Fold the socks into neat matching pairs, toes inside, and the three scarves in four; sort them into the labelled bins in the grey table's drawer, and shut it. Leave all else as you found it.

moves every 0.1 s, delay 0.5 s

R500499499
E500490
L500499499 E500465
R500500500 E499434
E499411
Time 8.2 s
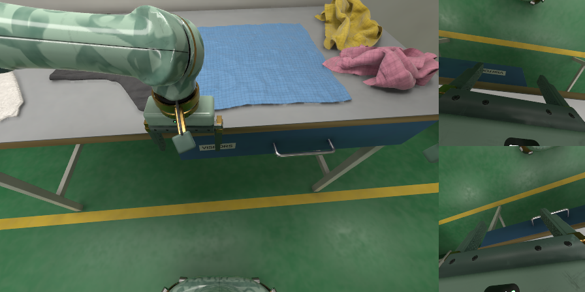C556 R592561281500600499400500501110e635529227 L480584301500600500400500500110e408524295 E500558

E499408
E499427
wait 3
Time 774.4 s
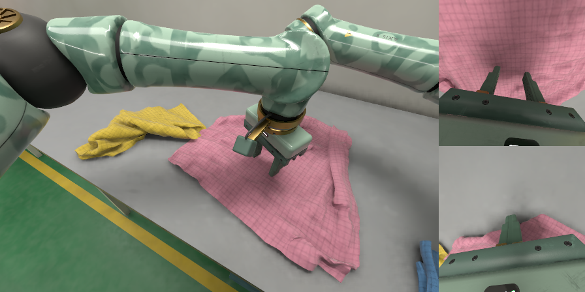C547 R534578360496593537600500510000e590531290 L521580307504600508447495584047e447521295 E500548

R500504499 L500503500
hold
hold
hold
hold
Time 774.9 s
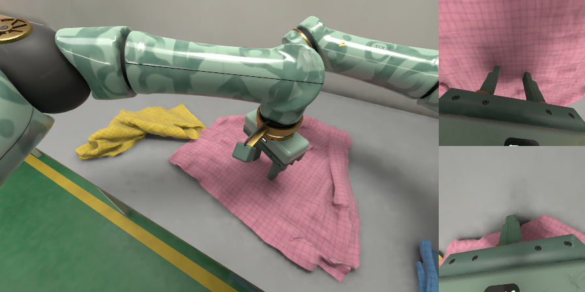C547 R534583360496593537599500510000e590533290 L521584307504600508447495584047e447523296 E500548

L500501499
hold
hold
L500500500
L500501500
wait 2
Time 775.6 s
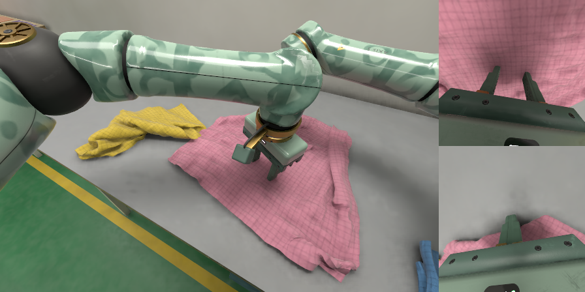C547 R534584360496593537599500510000e590533290 L521584307504600508447495584047e447523296 E500548

hold
L499502499
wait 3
R500500500
R500502500
hold
R500502499
R500503499
L500501500
L500502500
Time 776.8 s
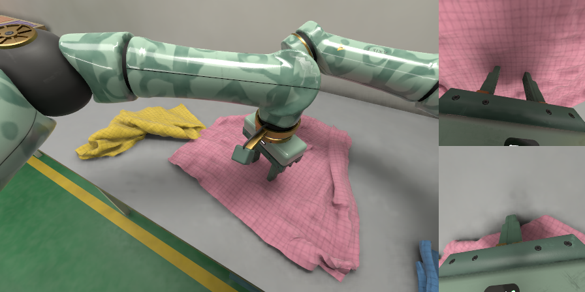C547 R534584360496593537599500510000e590534290 L521585307504600508446495584047e447524296 E500548

R500502499
hold
R500502500
R499502505 L500501500
R499502510
R499502513
R499502514
R499503514
R499502513 L500502500
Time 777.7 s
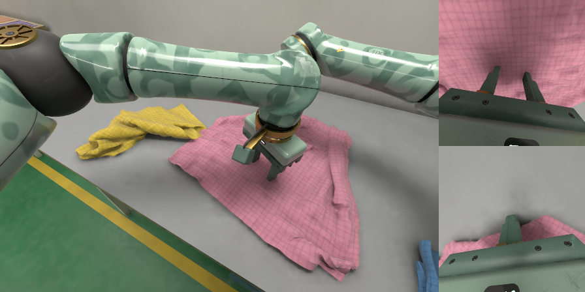C547 R534584361496593537599500510000e590534291 L521585307504600508447495584047e447524296 E500548

R499502513
R500502513
R500502508
hold
hold
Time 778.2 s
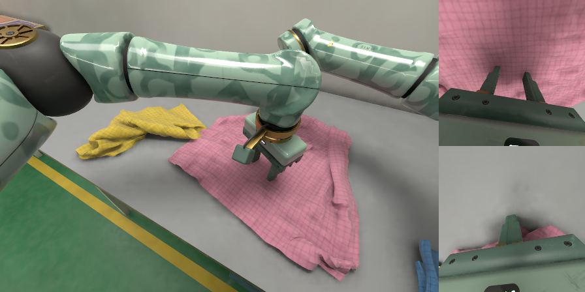C547 R533584367496593537599500510000e584534293 L521585307504600508447495584047e447524296 E500548

R500503502
R500503507
R500502512
R500503515
R500503515
R501503515
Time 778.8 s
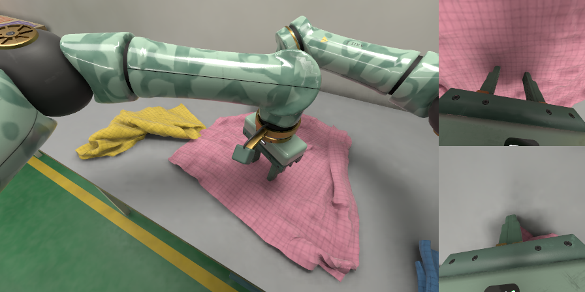C547 R533584371496593537599500510000e581534294 L521585307504600508447495584047e447524296 E500548

R501503515
R500503515501500500500
R500503516
R501503516
R501503515
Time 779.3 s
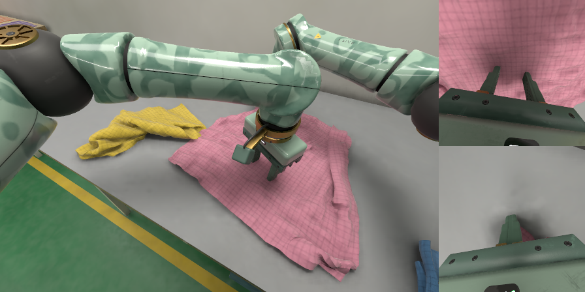C547 R533584378496593537599500510000e573535296 L521585307504600508447495584047e447524296 E500548

R500503515
R500504513
hold
hold
hold
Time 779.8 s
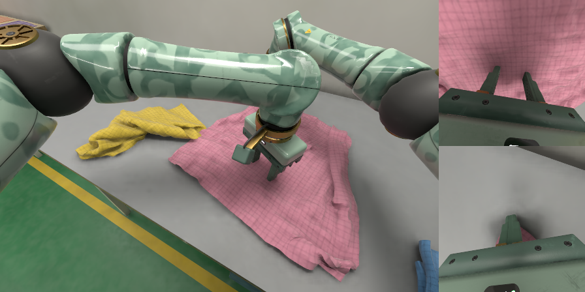C547 R533584385496593537599500510000e561535298 L521585307504600508447495584047e447524296 E500548

hold
R500493500
R501485500
R501479499
R501478497500501500500
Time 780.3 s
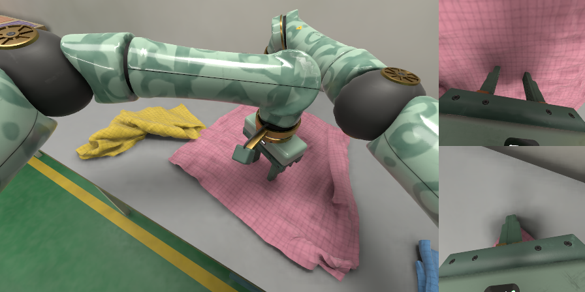C547 R532584389496593537599500511000e548535298 L521585307504600508447495584046e447524297 E500548

R501483495500504501500 L500501500
R502488494499507501500
R504491494498509501500
R504491493498510502500 L499502499
R506492492499511502500
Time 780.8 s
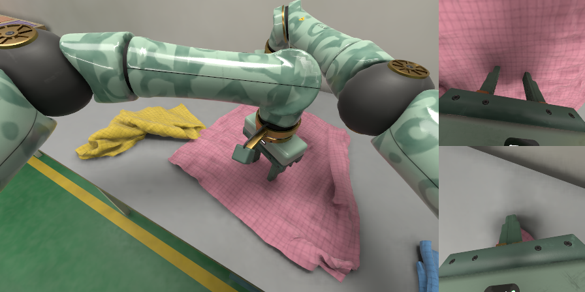C547 R533577389496593537599500510000e550531297 L521585307504600508447495584047e447524296 E500548

R508493491499512502500
R509493490498512502500
R510492489498513502500
R511493488498513502500
R513494487498513502500
